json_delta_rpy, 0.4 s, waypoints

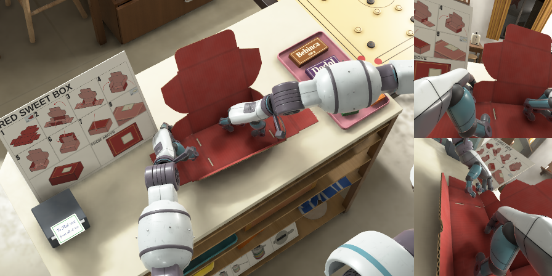R 718 18 9, 7 -5 -100, 72 70 2, 34, tips 23 20 139, 23 95 140, 8 54 93. L 777 192 23, 8 -70 -71, -99 -11 -1, 36, tips 23 -21 139, 23 -99 141, 9 -54 93. Base. Camera -31 662 1627, 42 -29 -86, -55 -84 1

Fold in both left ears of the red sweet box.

{"right": {"position": {"x": 0.8, "y": -0.4, "z": -19.6}, "rotation": {"roll": -0.4, "pitch": 0.6, "yaw": 0.0}, "grip": 0.28, "thumb": {"thumb_x": 1.5, "thumb_y": 4.5, "thumb_z": 1.0}, "index": {"index_x": -1.0, "index_y": 7.5, "index_z": 3.0}}, "left": {"position": {"x": -40.4, "y": -30.9, "z": 8.7}, "rotation": {"roll": 1.5, "pitch": 0.5, "yaw": -10.7}, "grip": 0.28, "thumb": {"thumb_x": -0.8, "thumb_y": -0.4, "thumb_z": 0.4}, "index": {"index_x": -0.1, "index_y": 5.2, "index_z": -1.0}, "middle": {"middle_x": -0.1, "middle_y": 0.1, "middle_z": 0.3}}, "base": {"forward": 0.0, "left": -0.1, "turn_left": 0.0}}
